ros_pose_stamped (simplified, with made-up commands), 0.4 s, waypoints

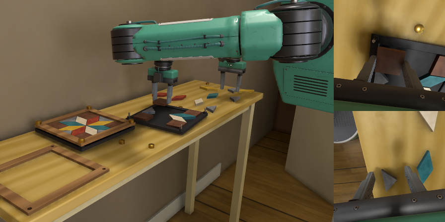R 490 -267 927, 0 0 -100, 99 14 0, 61. L 614 50 912, 0 0 -100, -98 -21 0, 53. Base. Camera -171 976 1280, 60 -73 -33, -76 -64 4
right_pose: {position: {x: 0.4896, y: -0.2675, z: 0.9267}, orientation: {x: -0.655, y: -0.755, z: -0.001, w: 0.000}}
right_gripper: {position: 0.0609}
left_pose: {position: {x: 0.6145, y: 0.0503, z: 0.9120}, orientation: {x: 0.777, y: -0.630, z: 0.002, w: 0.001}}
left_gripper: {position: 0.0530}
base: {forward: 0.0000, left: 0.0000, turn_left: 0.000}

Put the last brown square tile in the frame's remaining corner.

right_pose: {position: {x: 0.4909, y: -0.3160, z: 0.9133}, orientation: {x: -0.661, y: -0.750, z: -0.001, w: 0.001}}
left_pose: {position: {x: 0.6139, y: 0.0501, z: 0.9111}, orientation: {x: 0.777, y: -0.630, z: 0.002, w: 0.000}}
left_gripper: {position: 0.0430}
base: {forward: -0.0001, left: -0.0001, turn_left: 0.000}
